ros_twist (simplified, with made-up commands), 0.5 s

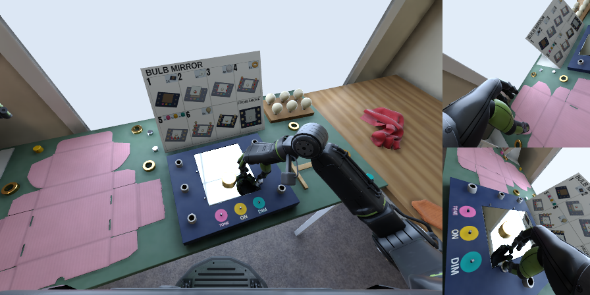R 400 -100 59, 0 -1 -100, 42 91 -1, 32, tips 15 24 124, 24 70 125, 7 70 125, -10 40 66, -22 39 60. L 360 483 310, 1 -1 -100, -98 19 -1, 67, tips 15 -6 125, 22 -90 127, 4 -86 126, -10 -61 114, -26 -70 108. Base. Head 0 52. Camera 94 2 578, 62 0 -78, 0 -100 0

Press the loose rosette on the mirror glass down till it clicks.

right_twist: {linear: {x: 0.000, y: 0.000, z: 0.000}, angular: {x: 0.00, y: 0.00, z: 0.00}}
right_gripper: {position: 0.031}
right_thumb: {thumb_x: 0.000, thumb_y: 0.000, thumb_z: 0.000}
right_index: {index_x: 0.000, index_y: 0.000, index_z: 0.000}
right_middle: {middle_x: 0.000, middle_y: 0.000, middle_z: 0.000}
right_ring: {ring_x: 0.000, ring_y: 0.000, ring_z: 0.000}
right_little: {little_x: 0.000, little_y: 0.000, little_z: 0.000}
left_twist: {linear: {x: 0.000, y: 0.000, z: 0.000}, angular: {x: 0.00, y: 0.00, z: 0.00}}
left_gripper: {position: 0.096}
left_thumb: {thumb_x: 0.000, thumb_y: 0.014, thumb_z: -0.002}
left_index: {index_x: 0.002, index_y: -0.017, index_z: -0.004}
left_middle: {middle_x: 0.002, middle_y: -0.019, middle_z: -0.002}
left_ring: {ring_x: 0.001, ring_y: 0.008, ring_z: -0.062}
left_little: {little_x: 0.006, little_y: 0.034, little_z: -0.080}
cmd_vel: {linear: {x: 0.000, y: 0.000}, angular: {z: 0.000}}
head: {pan: 0.00, tilt: 0.00}
